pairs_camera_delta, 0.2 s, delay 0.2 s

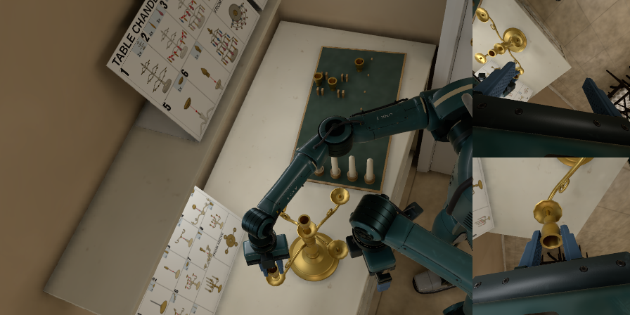R 99 301 1419, 23 68 69, 97 -20 -12, 31. L 268 198 1049, 21 48 85, 22 83 -52, 110. Base. Camera 1626, -21 -48 -85

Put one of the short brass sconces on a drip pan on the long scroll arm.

R: position x=-2 y=+1 z=+3 rotation rx=+0.2 ry=+0.0 rz=+0.0 grip=-31 | L: position x=+0 y=+0 z=+0 | base forward=+0 left=+0 turn_left=+0.0
